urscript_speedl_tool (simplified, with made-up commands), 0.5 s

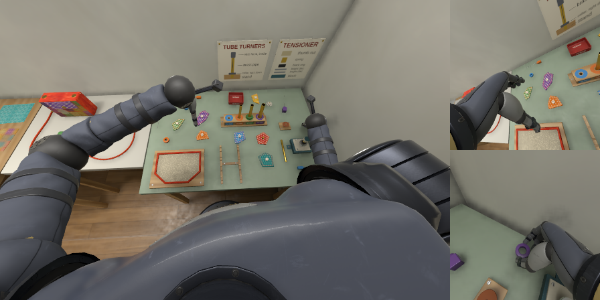R 443 660 471, -8 91 42, 98 0 19, 20, tips 15 22 124, 15 70 125, 7 44 68, -10 40 60, -21 40 54. L -130 463 389, 0 100 0, 34 0 -94, 96, tips 15 12 123, 21 -106 124, 4 -106 125, -13 -107 122, -28 -104 102. Base. Camera 1500, 0 90 43, 100 0 0

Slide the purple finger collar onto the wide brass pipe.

right: speedl(in_tool([0.010, -0.011, -0.013, 0.02, 0.00, -0.05]), a=5)
right: rq_move(241)
right: set_thumb([0.000, 0.000, 0.000])
right: set_index([0.000, 0.000, 0.000])
right: set_middle([0.000, 0.000, 0.000])
right: set_ring([0.000, 0.000, 0.000])
right: set_little([0.000, 0.001, 0.003])
left: speedl(in_tool([0.000, 0.000, 0.000, 0.00, 0.00, 0.00]), a=5)
left: rq_move(0)
left: set_thumb([0.000, 0.000, 0.000])
left: set_index([0.000, 0.000, 0.000])
left: set_middle([0.000, 0.000, 0.000])
left: set_ring([0.000, 0.000, 0.000])
left: set_little([0.000, 0.000, 0.000])
set_base([0.000, 0.000, 0.000])
